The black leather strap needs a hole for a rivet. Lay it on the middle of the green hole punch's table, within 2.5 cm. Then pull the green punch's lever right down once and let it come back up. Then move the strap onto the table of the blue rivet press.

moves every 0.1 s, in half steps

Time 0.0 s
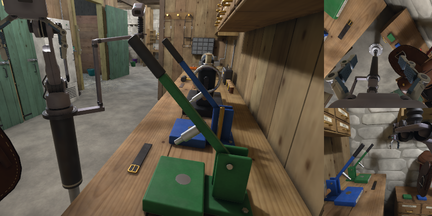C520 R423515366500600500415500447106

hold
R510510506498504498500
R524526517494508496493
R539544527490514494500
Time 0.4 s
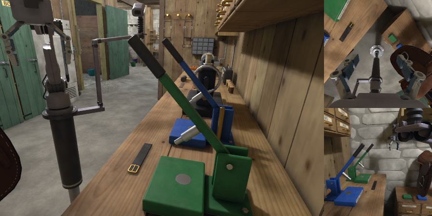C520 R427518369502600497413500451099

R553560537488518494496
R559568543486522494500
R561568544484522494496
R561568542484522494500
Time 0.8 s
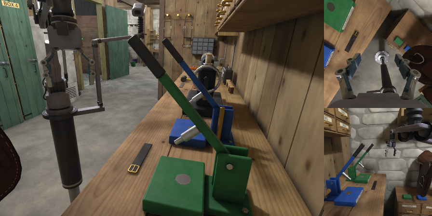C520 R440533378505599485406500466091

R561568544484522494495
R561568544484522496500
R561568544484522496496
R563568544484522496500
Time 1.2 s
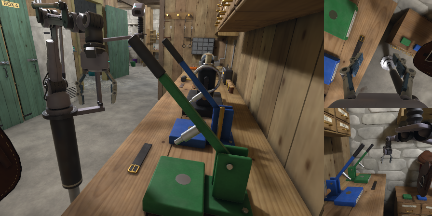C520 R453548388505596472402500482081

R561568544484522498494
R561566544484522498500
R563566544484522498495
R563566546484522500500
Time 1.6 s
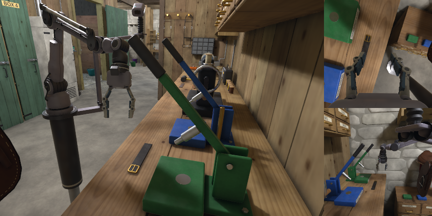C520 R467563397501591459400500499069

R561566546484522502494
R561564544484520502500
R559564541486520502496
R553560539488518502500
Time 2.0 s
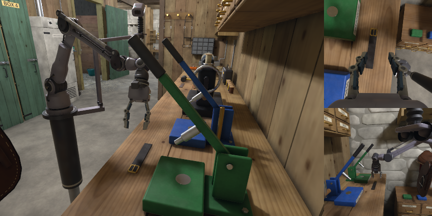C520 R480578407492586449401499514059

R545554533488516502500
R535546523492512500500
R526540513496508500500
R516532506498504500500
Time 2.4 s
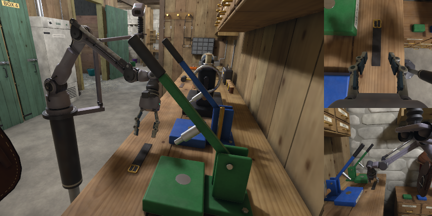C520 R487587411487582444403500522059

R506520500498502500497
R500510498
R500504498
hold
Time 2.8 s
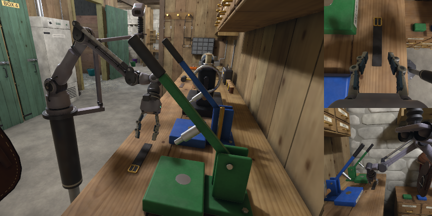C520 R487590411487582444403500523056

hold
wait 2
R500518492500500500497
R502538486500500502495
R502540488
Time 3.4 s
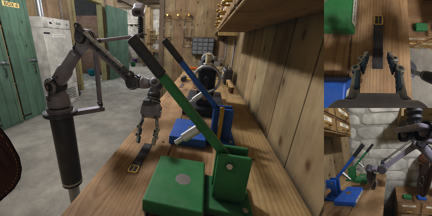C520 R488595409487582444403500523051

R500530494
R500522498
R500514500
hold
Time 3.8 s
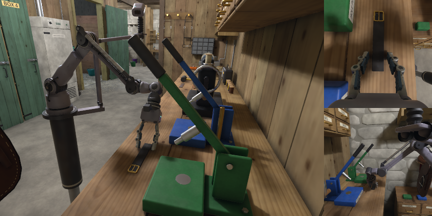C520 R488599409487582444403500523051

hold
R500500500502500500460
R500500500500500500460
R500500500500500500460
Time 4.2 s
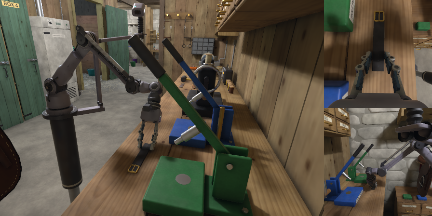C520 R488598409487582444403500523033

R498502500500500500463
R500500500
R500486500
R500468500
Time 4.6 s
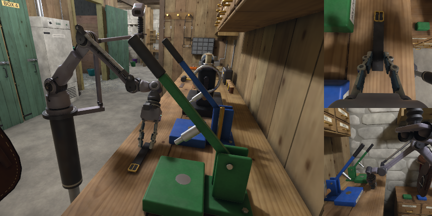C520 R488596409487582444403500523031

R498456500
R500452500
R500456500
R500466500
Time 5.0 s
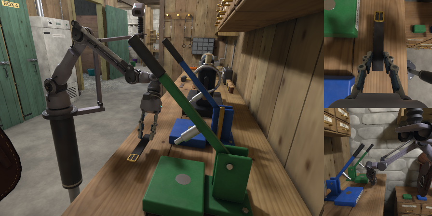C520 R488587409487582444403500523031

R500482500
R500494500
hold
hold
R517498476500496500500
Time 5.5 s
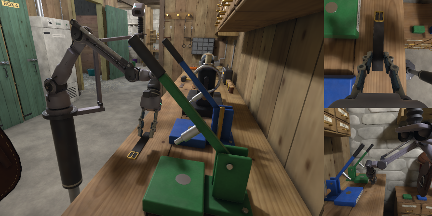C520 R488585409487582444403500523031

R533496451500490500500
R546494429500486500500
R554496417500484500500
R558496413500482500500
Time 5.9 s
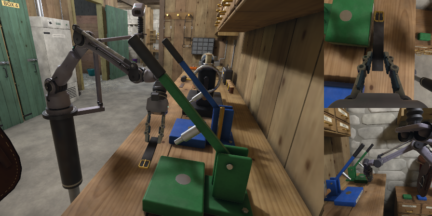C520 R497584395492582444401499514031

R560496413500482498500
R562496416498482498500
R560496421498482498500
R552500435498486498500
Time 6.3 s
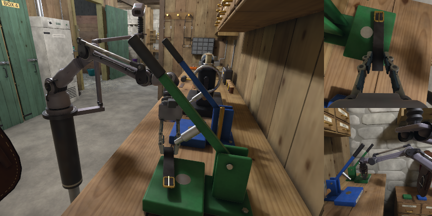C520 R510584377499582443400499501031

R541506447498490500500
R529514467498492500500
R516522482
R508522494
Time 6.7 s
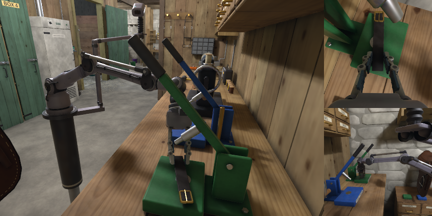C520 R516587369503582443400500495031

R504516498
R502510500
hold
hold
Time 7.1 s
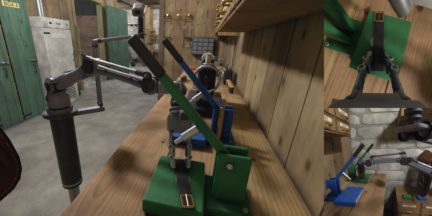C520 R517589368503582442400500495031

R500502500500500500525
hold
hold
R500500502
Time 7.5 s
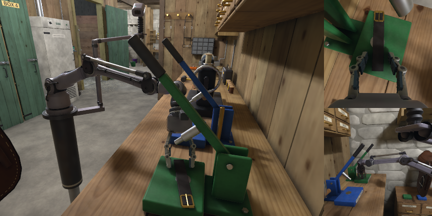C520 R517589368503582442400500495056

R500490510
R497472522
R493450530500504494500
R489426528498506488500
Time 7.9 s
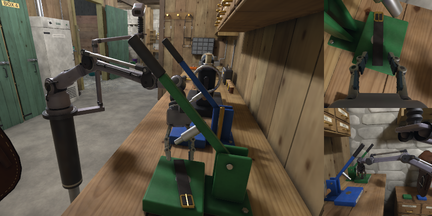C520 R516583372504582442400502496056

R486410518498508482503
R484402506499510478500
R482402496499512476504
R482402492499512476500
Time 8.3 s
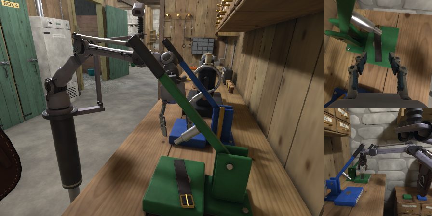C520 R513562374512580441401517503060

R482402490499512474500
R482402492501510474500
R480402492503510472504
R476404491505510472500
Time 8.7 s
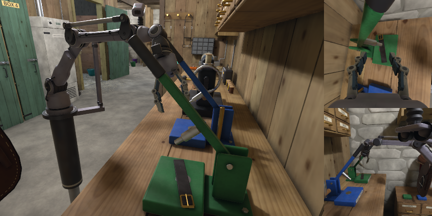C520 R509541372522577441407536512064

R470406491505510472500
R464408491507510470500
R458412491509512470504
R452418489511512472500
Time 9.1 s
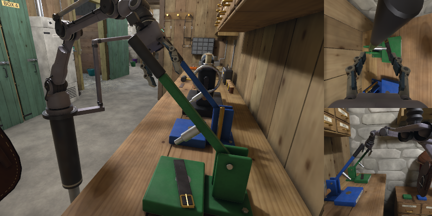C520 R501520370534574443419554522068

R452430489511510474500
R456444487511508478500
R466460487508506482500
R478474485506504488500
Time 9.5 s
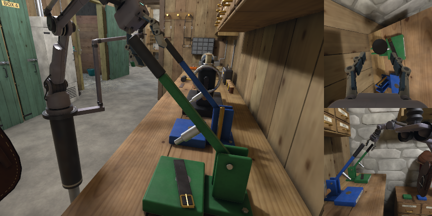C520 R492507368543573446430565532068

R488484490504504494500
hold
hold
hold
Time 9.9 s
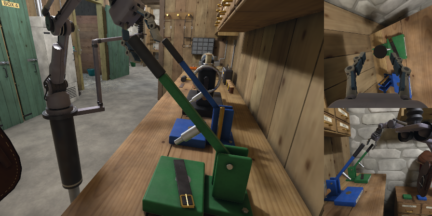C520 R491505366544572447433566534068

R500500500
R500502498
R506514490
R512528480500500500494
R515532476
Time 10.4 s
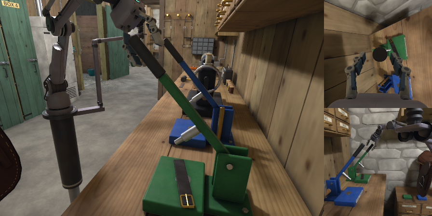C520 R492508364544572447433566534067

R515532478500500500493
R512524484
R510518488
R504508492
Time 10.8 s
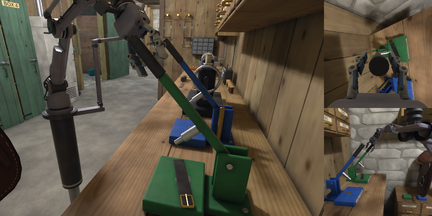C520 R495514360544572447433566534060

hold
R500500500
R500500500500500500480
hold
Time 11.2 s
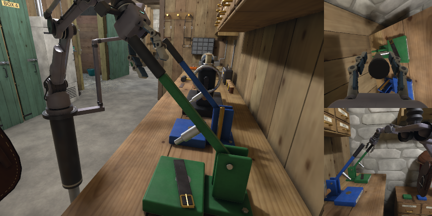C520 R495514360544572447433566534057

R500500500
hold
R500500500500500500460
hold
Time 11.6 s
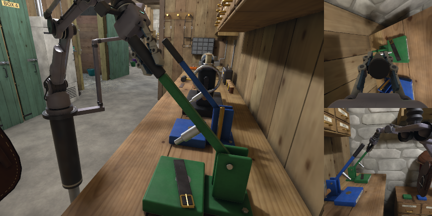C520 R495514360544573447433566534027

hold
hold
R500502500
R490510502498500494500
R480522505496500488500
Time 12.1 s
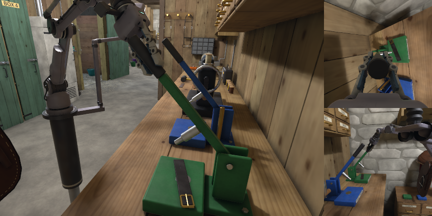C520 R494515360545571446434567533027

R462542509496500482500
R452558511497500476500
R448572513495500470500
R448580513495502468500
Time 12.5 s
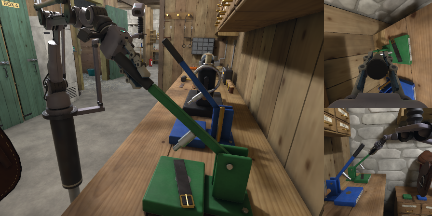C520 R485524362558559443447580529027

R452586513497502468500
R458590511497502468500
R464594509497502468500
R470596507497500468500
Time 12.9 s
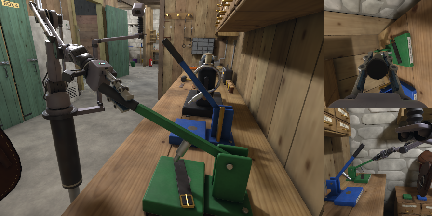C520 R476541365570540440468592524027

R476598505497500468500
R482596504497500468500
R490588502497500472500
R496576502499500476500
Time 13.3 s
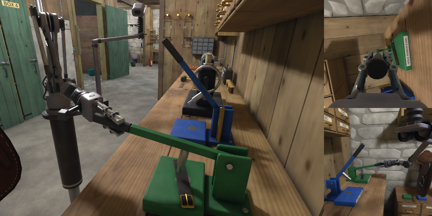C520 R470559366577519439491598518027

R500560500500500482500
R502546500500500486500
R504534498500500490500
R504528498502498494500
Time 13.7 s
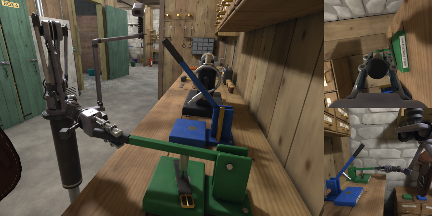C520 R470568366578509438501599516027

R504524498502498494500
R504522498502500494500
R506518498
hold
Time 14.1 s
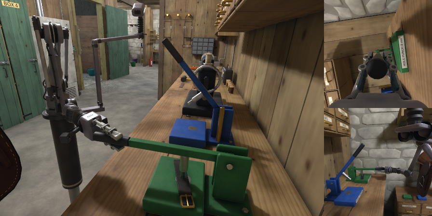C520 R469570366578507438504599516027

hold
R506492498504498506500
R508468498506498514500
R512444498507498524500
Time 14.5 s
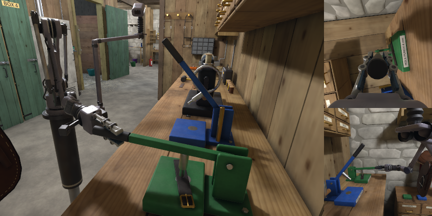C520 R470564366577515438496598519027

R516426496507498530500
R524420495509498532500
R528418495509500534500
R534420493509500534500
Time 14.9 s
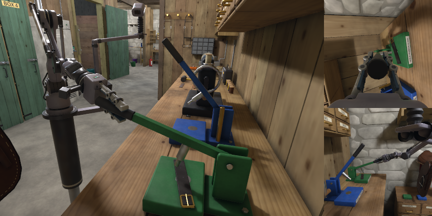C520 R474544365571537440472593525027

R540422493509500534500
R544424491509498534500
R548428489509498534500
R550436489507498532500
